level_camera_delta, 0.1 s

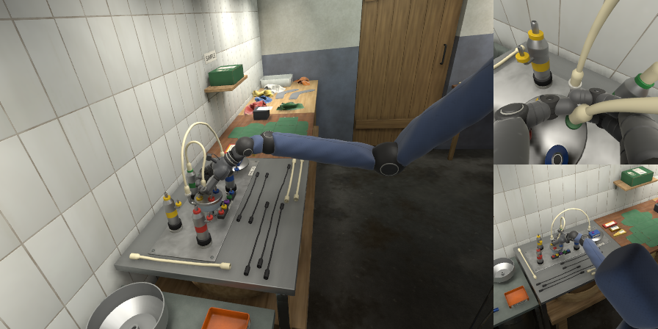R -266 580 933, -80 60 -3, -13 -13 98, 0, tips 0 -10 155, 15 0 155, -15 16 161. Base. Camera 701, -5 47 88, 99 12 0

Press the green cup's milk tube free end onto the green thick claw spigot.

R500501500500500500500t500513493i500495497m500479489 B500500500
